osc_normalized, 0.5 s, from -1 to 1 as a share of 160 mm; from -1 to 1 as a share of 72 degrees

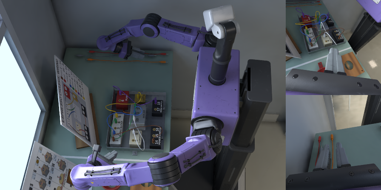R 425 -383 78, -90 -10 -43, -11 99 0, 18. L 427 291 238, -35 -74 -57, -91 42 0, 0. Base. Camera 164 906 1624, 11 -55 -83, -99 -15 -3

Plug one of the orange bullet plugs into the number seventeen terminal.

[-0.019, -0.022, -0.035, 0.000, -0.001, -0.002, 0.61, 0.000, 0.000, 0.000, 0.000, 0.000, 0.000, 0.99, 0.000, 0.000, 0.000]
